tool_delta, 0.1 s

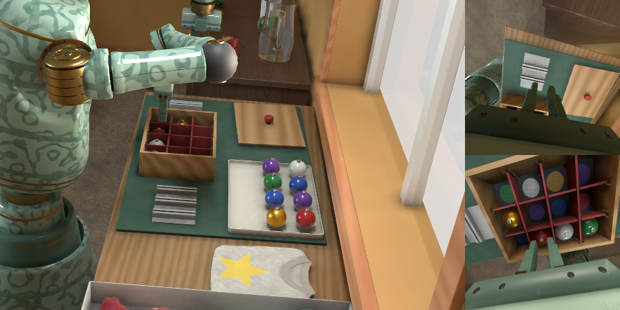R -104 895 1693, 0 100 0, 1 0 -100, 20. L -23 809 1947, 0 100 0, 100 0 1, 20. Base. Camera 1768, 5 51 86, 100 -9 0

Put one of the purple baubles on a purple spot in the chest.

R537512493500500500504 L500500500 B500500500
